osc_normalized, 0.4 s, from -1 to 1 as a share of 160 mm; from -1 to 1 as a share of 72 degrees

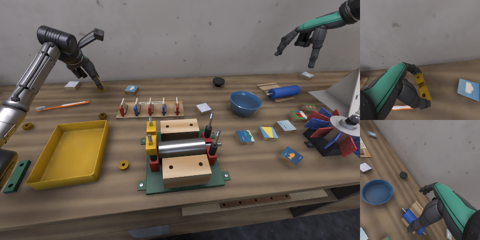R 609 -455 193, 0 0 -100, 91 42 0, 96, tips 15 -9 124, 24 103 125, 6 103 125, -10 40 66, -21 39 60. L 729 251 67, 8 -18 -98, -88 -47 1, 78, tips 15 -2 125, 24 -95 126, 6 -95 125, -9 -41 57, -21 -41 52. Base. Head -7 36. Camera 163 -11 392, 69 -10 -71, -12 -99 2

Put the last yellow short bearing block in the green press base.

[0.000, 0.000, 0.000, 0.000, 0.000, 0.000, -1.00, 0.000, 0.000, 0.000, 0.000, 0.000, 0.000, 0.000, 0.000, 0.000, 0.000, 0.000, 0.000, 0.000, 0.000, 0.000, -0.361, -0.394, 0.335, 0.002, -0.001, -0.070, -0.32, 0.000, 0.000, 0.000, 0.000, 0.000, 0.000, 0.000, 0.000, 0.000, -0.006, -0.005, -0.011, -0.002, -0.006, -0.005, 0.000, 0.000, 0.000, 0.000, 0.000]
